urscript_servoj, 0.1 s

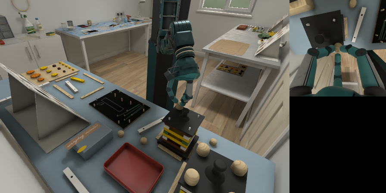R joints -15 0 124 8 -77 170, 432 115 168, 12 5 -99, -88 -45 -12, 15, tips 0 -16 153, 13 8 152, -14 8 152. Torso joints 798. Base. Camera 900 75 501, -80 -17 -58, -23 97 3
servoj([-0.2699, 0.0021, 2.1572, 0.1421, -1.3471, 2.9637])
rq_move(228)
set_thumb([0.000, -0.016, 0.153])
set_index([0.013, 0.008, 0.152])
set_middle([-0.014, 0.008, 0.152])
set_torso([0.798])
set_base([0.000, 0.000, 0.0000])

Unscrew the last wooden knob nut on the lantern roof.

servoj([-0.2687, -0.0043, 2.1439, 0.1446, -1.3287, 2.9582])
set_middle([-0.015, 0.009, 0.152])
set_base([0.000, 0.000, 0.0004])
